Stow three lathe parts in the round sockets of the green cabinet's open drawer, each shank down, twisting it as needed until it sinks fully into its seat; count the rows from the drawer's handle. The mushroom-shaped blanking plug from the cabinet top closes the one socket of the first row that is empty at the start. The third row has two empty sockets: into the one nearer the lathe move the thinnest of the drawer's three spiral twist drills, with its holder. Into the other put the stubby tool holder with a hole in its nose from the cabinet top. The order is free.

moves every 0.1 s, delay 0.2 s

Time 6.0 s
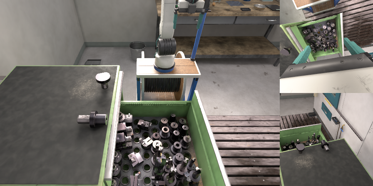C545 R559593463500600500600500500110

hold
R496503495501498501500
R489507488503496503500
R482512480506493506500
R475516473508490508500
R471520468509488509500
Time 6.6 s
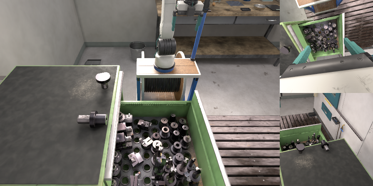C545 R554596458495600504600505506110

R469520466510487510500
R469520465510487510500
R469520465509488510500
R469519466509488510500
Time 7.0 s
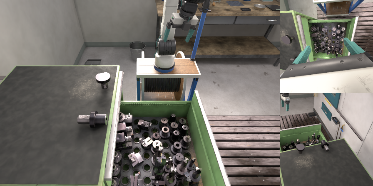C545 R541605442479596517595516526110

R469519465509487510500
R469519465509487510500
R469519465510488510500
R469519464510488510500
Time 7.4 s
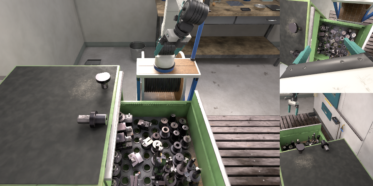C545 R528613427462589524585524547110

R469519464509487510500
R469518465509487510500
R470518464509487510500
R470518463509487510500
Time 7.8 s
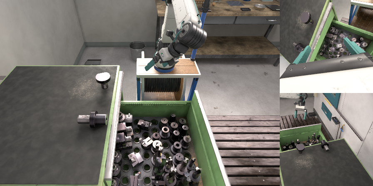C545 R514622411444578528571527565110

R469518463509487510500
R469518463509487510500
R470518463509487510500
R470518463509487510500
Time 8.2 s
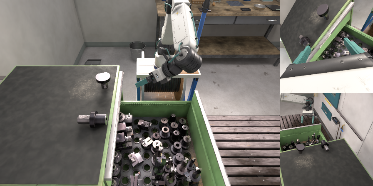C545 R501630394428565526553525581110

R470518463509487510500
R469519466509487510500
R469521469509487510500
R469524473509487509500
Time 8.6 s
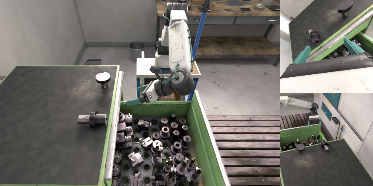C545 R488638378416550520533519593110

R468527478509487509500
R467528483509487510500
R468529488509487509500
R473526493507489507500
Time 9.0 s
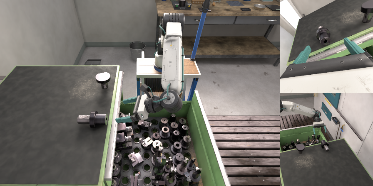C545 R474650368407535509512508599110

R480520496505492506500
R489512498503495504500
hold
R500500500
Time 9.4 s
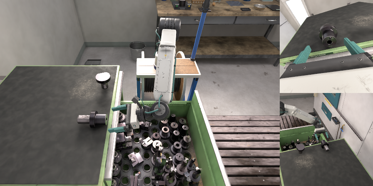C545 R464659366403526500500500600110

hold
R500500500500500500485
R494502503
R484505507500501500500
R477506508
R476506506
